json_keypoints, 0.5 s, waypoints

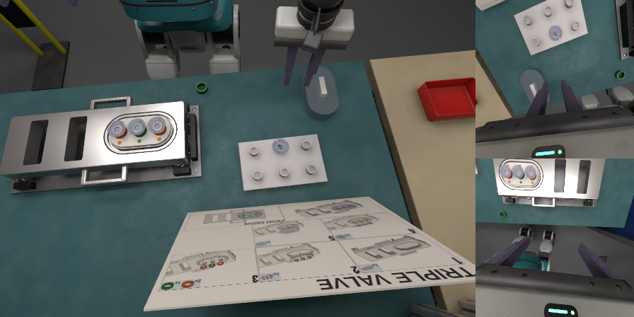R 300 -180 1119, 0 0 -100, 0 -100 0, 128. L 378 340 970, 1 -1 -100, -7 -100 0, 34. Base. Camera 751 232 1476, -33 -4 -94, -3 100 -4
{"right": {"points": [299.9, -180.0, 1238.7, 299.9, -105.8, 1118.8, 299.8, -253.8, 1118.6]}, "left": {"points": [377.1, 340.8, 1090.4, 375.8, 313.4, 970.6, 379.7, 367.0, 970.3]}, "base": [0.0, 0.0, 0.000]}

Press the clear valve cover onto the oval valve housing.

{"right": {"points": [300.0, -179.6, 1239.1, 299.9, -105.6, 1119.2, 300.0, -253.6, 1119.1]}, "left": {"points": [354.5, 413.2, 1071.3, 356.9, 386.6, 951.3, 352.1, 440.1, 951.4]}, "base": [-0.1, 0.0, 0.000]}
